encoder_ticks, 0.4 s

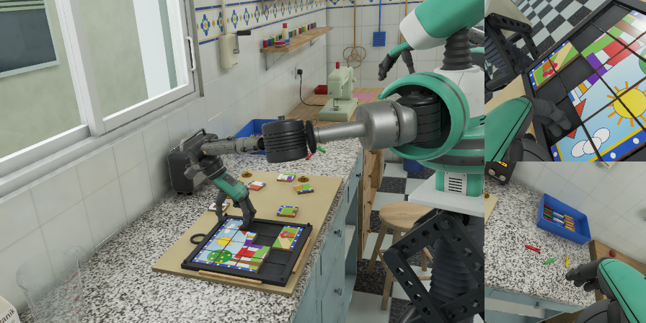R joints 92 100 -44 144 -80 91 -134, 295 -280 332, 0 -1 -100, 100 0 0, 96, tips 15 -12 123, 21 106 124, 4 106 125, -13 107 122, -28 104 102. L joints 89 50 -103 60 111 -102 -151, 466 390 37, 9 3 -100, 93 35 9, 63, tips 15 -8 124, 24 -86 126, 7 -86 126, -9 -40 64, -21 -39 57. Torso joints 318. Base. Camera -341 1153 638, 66 -67 -36, -73 -68 -8
3098,3180,1548,3683,1140,3078,529,96,15,-12,123,21,106,124,4,106,125,-13,107,122,-28,104,102,3056,2618,874,2728,3314,889,329,63,15,-8,124,24,-86,126,7,-86,126,-9,-40,64,-21,-39,57,318,0,0,2048

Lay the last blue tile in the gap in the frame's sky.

3098,3179,1549,3682,1140,3079,528,96,15,-12,123,21,106,124,4,106,125,-13,107,122,-28,104,102,3093,2593,864,2709,3374,876,418,63,15,-8,124,24,-86,126,7,-86,126,-10,-40,65,-21,-39,59,317,0,0,2048
